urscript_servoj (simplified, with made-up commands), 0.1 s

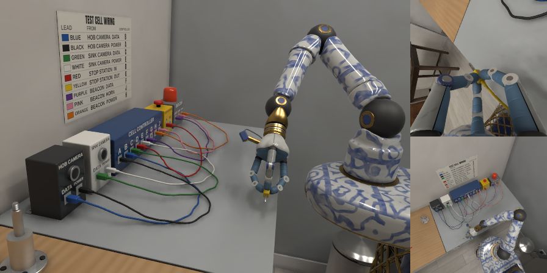R joints 56 53 74 142 -4 13 98, 336 225 65, -2 75 -66, 2 -66 -75, 6, tips 0 -8 141, 12 3 144, -12 3 144. Torso joints 525. Base. Camera 317 974 433, 23 -92 -32, -96 -26 7
servoj([0.9787, 0.9172, 1.2859, 2.4800, -0.0658, 0.2226, 1.7051])
rq_move(244)
set_thumb([0.000, -0.008, 0.141])
set_index([0.012, 0.003, 0.144])
set_middle([-0.012, 0.003, 0.144])
set_torso([0.525])
set_base([0.000, 0.000, 0.0000])

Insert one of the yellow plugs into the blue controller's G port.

servoj([1.0541, 0.8941, 1.3296, 2.5034, -0.0324, 0.1932, 1.7265])
rq_move(219)
set_thumb([0.000, 0.008, 0.131])
set_index([-0.021, -0.009, 0.117])
set_middle([0.022, -0.009, 0.117])
